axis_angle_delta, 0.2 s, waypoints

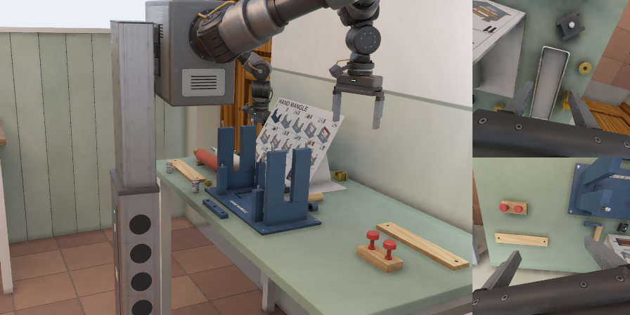R 417 -329 322, 1 0 -100, -43 90 0, 110. L 486 486 80, 0 0 -100, -17 98 0, 62. Base. Camera -334 -1467 582, 33 90 -27, 94 -34 3

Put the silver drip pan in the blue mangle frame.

right position: 0.1 0.0 0.0
left position: 2.8 0.1 -2.6; rotation: 0.86 -0.50 0.08 0.1
